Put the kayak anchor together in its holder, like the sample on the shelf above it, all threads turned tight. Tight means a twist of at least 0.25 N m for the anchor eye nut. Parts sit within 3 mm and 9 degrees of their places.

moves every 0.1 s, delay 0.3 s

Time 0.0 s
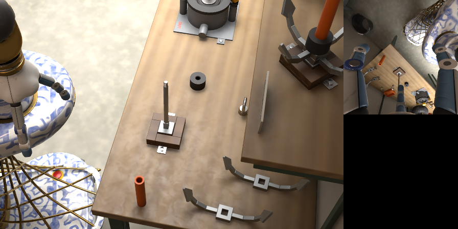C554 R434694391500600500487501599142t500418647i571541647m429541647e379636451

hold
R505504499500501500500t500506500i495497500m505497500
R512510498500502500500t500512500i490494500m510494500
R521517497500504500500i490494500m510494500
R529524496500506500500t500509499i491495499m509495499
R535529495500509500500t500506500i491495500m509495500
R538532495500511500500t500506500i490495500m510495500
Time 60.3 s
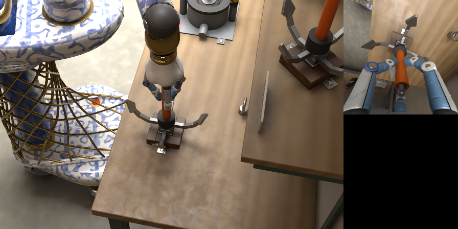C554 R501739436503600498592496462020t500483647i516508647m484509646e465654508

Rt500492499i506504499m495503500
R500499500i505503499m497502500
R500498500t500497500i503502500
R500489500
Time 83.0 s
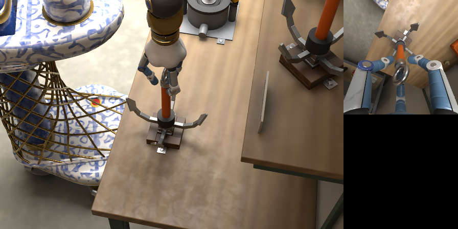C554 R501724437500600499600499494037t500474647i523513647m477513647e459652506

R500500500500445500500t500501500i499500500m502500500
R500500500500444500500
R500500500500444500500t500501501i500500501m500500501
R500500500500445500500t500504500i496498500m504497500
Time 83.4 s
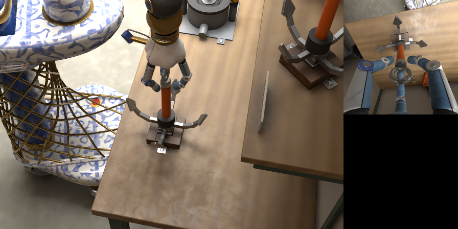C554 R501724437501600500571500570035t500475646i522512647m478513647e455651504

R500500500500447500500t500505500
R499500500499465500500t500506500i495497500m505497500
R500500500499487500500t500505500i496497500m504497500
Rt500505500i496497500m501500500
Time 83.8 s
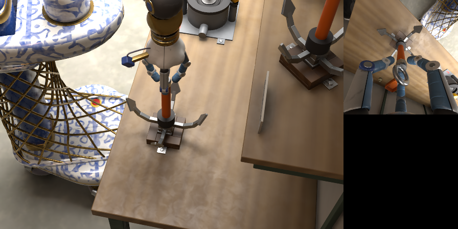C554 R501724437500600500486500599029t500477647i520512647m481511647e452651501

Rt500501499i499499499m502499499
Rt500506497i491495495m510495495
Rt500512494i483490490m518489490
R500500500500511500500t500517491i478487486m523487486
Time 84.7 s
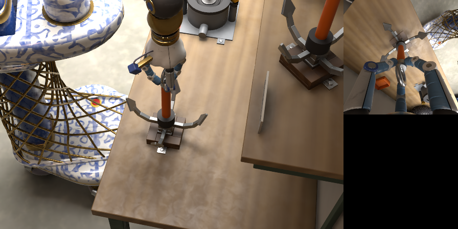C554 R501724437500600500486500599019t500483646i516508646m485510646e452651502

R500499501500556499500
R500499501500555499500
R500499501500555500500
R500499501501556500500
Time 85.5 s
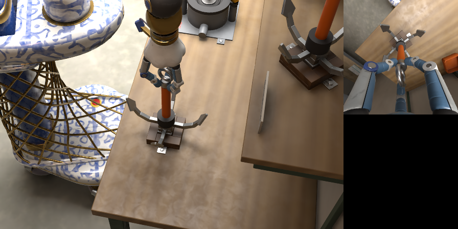C554 R500724437501600499600499505019t500483646i516509646m485509646e458651506

R501499501500556500500
R501499501500556500500
R501499501500556500500e512504506
R501499501500555500500
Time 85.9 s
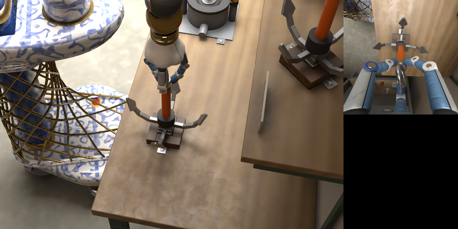C554 R500724437500600499563499422019t500483646i516509646m484509646e462652509

R501499501500555500500
R501499500500556500500
R501499500500556500500
R501499500500556500500
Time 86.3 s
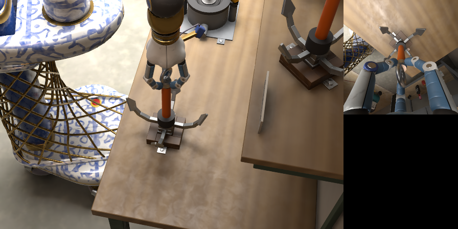C554 R501724437500600499485499401019t500484646i516509646m484509646e467654511

R501499500500555500500
R501500500500555500500
R500499500500556500500e512508505
R500499500500556500500i477490487m520486487
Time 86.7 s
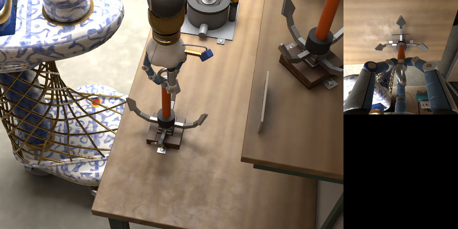C554 R501724437500600500416500445019t500484646i516509646m484510646e471657513

R501500500500555500500t500509496i487494494m512492494
R500500500500555500500t500501500i499499500m501499500
R500500500500535500500t500499500i501500500m500501500
R500500501500492500500t500498500i501501500m499501500
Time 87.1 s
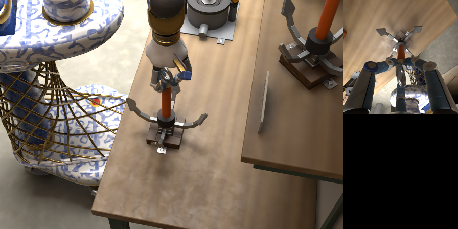C554 R501724437500600500401500515019t500484646i516509646m484509646e475659514

R500500501500458500500t500498499i500501499m498500499
R500499500500445500500t500497500i500501499m497501500
R500499500499444500500t500494500i504502499m494503500
R500500500499444500500t500494500i505503499
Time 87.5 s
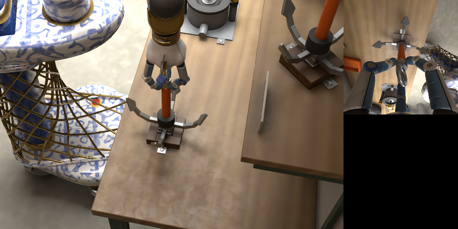C554 R501724437500600500410500545024t500481646i519511647m484511647e476660514

R499500500500444500500t500495500i504502500m496502500e492495497
R499500499500445500500
R500499500500445500500t500499501i500500501m499500500
R499499500500444500500
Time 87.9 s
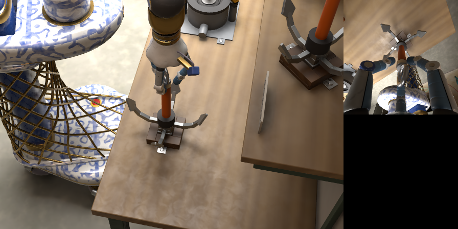C554 R501724437500600499407500463034t500476646i522513646m479513647e472657513

R499500500500444500500
R500500500500445500500
R500499500500445500500
R500499500500445500500
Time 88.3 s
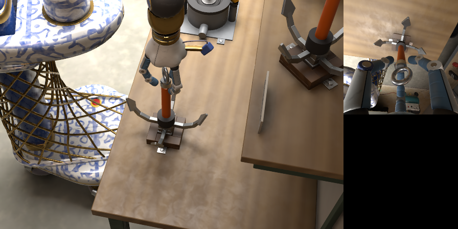C554 R501724437500600499465499406037t500474647i523514647m477513647e467654511

R500500500500445500500
R500500500500444500500
R499499500500444500500
R499500500500445500500
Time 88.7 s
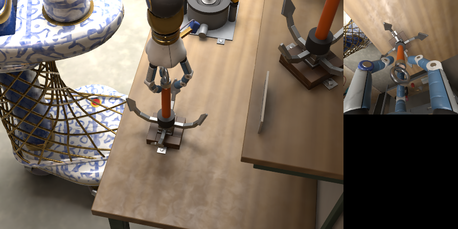C554 R501724437500600499546499411037t500474647i523513647m477513647e463652509

R500500500500445500500
R500500500500445500500
R500499500500444500500
R500499500500444500500
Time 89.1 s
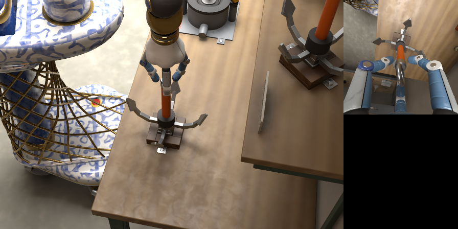C554 R501724437501600499593499464037t500474647i523513647m477513647e460652507

R500500500500445500500t500501500i499499500m501499500
R500500500499445500500
R500500500499444500500
R499500500500444500500
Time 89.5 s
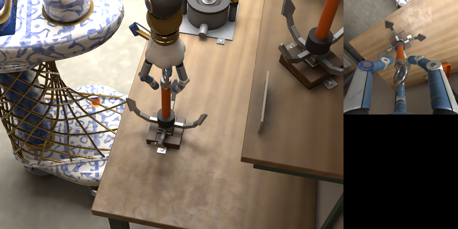C554 R501724437501600500584499554036t500474647i523513647m477513647e456651504

R499500500500445501500t500505500i495497500m504498500
R500500500500445500500
R501500500500455500500t500506500i495497500m504498500
R500500500500477500500t500506500i495497500m504497500
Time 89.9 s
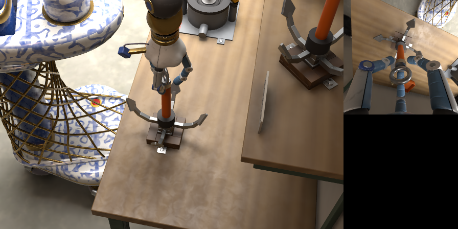C554 R501724437501600500526500596034t500475647i522513647m478512647e453651503

Rt500506500i497499500m504497500
R500499500500499500500t500500499i500500499m505497500
R500500500500500500500t500507496i491495495m507496496
Rt500513493i484490491m515492491
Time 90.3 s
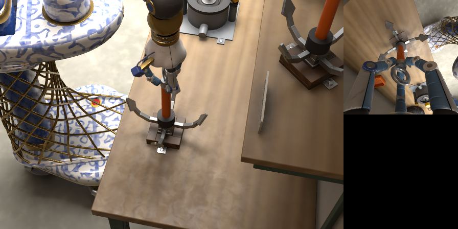C554 R501724437500600500465500594023t500481647i517510647m482510647e451651501

R500499500500511500500t500514494i483490491m515492491
R500499500500532500500
R500499500500549500500i484492492
R500499501500555500500t500513494i482491491m515490491
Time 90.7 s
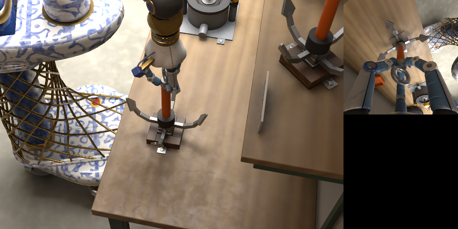C554 R501724437500600500465500594021t500482646i517509646m484509647e451651501

R499499501500556500500t500515493i480491489m517489490
R500499501500556500500t500516492i478489488m519487488
R500499500500556501500t500517491i477489487m520487487
R500499500500556501500e511502506
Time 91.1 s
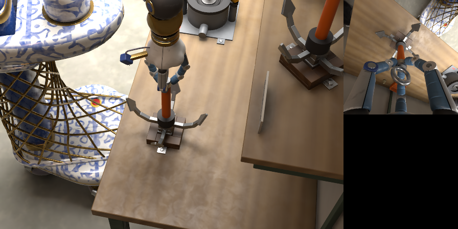C554 R501724437500600500537500593020t500483646i517508646m484510646e454651503

R500499501500555500500i478489487
R500499501500555500500
R500499500500556500500
R500499500500556500500
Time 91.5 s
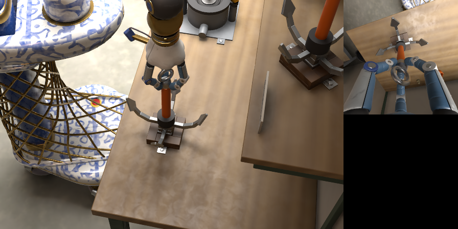C554 R501724437500600500594500535020t500483646i516509646m484509646e458651506

R500499501500556500500
R501499501500555500500
R501499501500555500500
R500499501500556500500
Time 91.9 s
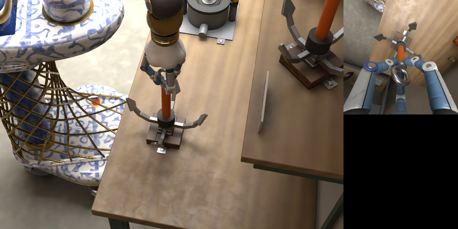C554 R500724437500600500593500464020t500483646i516509646m484509646e460652507

R500499501500556500500
R501499501500556500500
R501499501500555501500e512506505
R500499501501555501500
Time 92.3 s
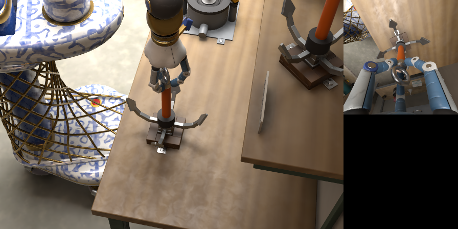C554 R501724437500600500526500403020t500483646i515509646m484509646e464653510

R500499500500556500500
R500499500500556500500t500516492i479487487m521489487
R501499501500556500500
R501499501500556500500
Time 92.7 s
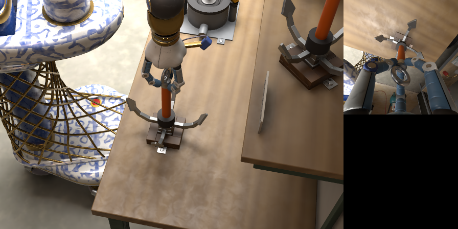C554 R501724437500600500455500411019t500483646i515509646m484509646e468655511

R501499501500555500500
R500500500500555501500e514510505
R500499500500556501500t500509496i488493494m512493494
R501499500500556500500t500501500i499499500m501499500
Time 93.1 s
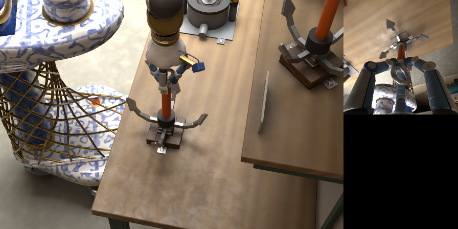C554 R501724437501600500401501484020t500483646i516509646m484510646e473658514

R501500501500534500500t500499500i500501500m499500500
R500500500500491500500t500498500i500501500m498500500
R500500500500458500500t500498499i500502499m498501499
R499499500500446500500t500497500i500501499m497502500
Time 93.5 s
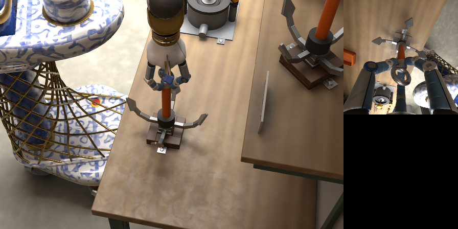C554 R501724437501600499419501559022t500482647i519508647m484511647e478661515

R500500500500444500500t500494500i504503499m495503500
R500500500500444500500t500494500i505503499
R500499500500444499500i504502500m496502500
R499499500500445499500t500498500i501501500
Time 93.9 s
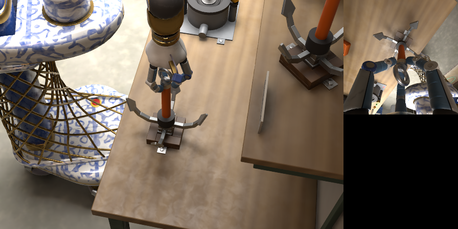C554 R501724437500600500400500504027t500479646i520511647m482511646e474658514

R499499500500445500500
R500500500500444500500
R500500500500444500500e493497496
R499500500500445500500
